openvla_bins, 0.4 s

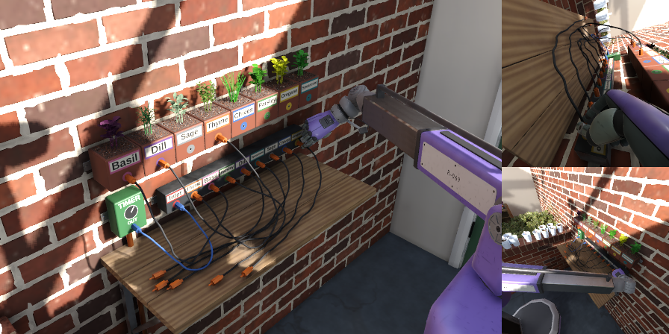R 187 -76 1623, -40 44 80, -75 34 -56, 0, tips 20 49 121, 17 66 123, 6 36 77, -8 28 65, -17 31 56. Base. Camera 878, 0 -85 -53

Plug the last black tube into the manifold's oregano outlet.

126 126 131 128 128 128 0 128 128 128 128 128 128 128 128 127 128 128 128 128 128 128 128 128 128
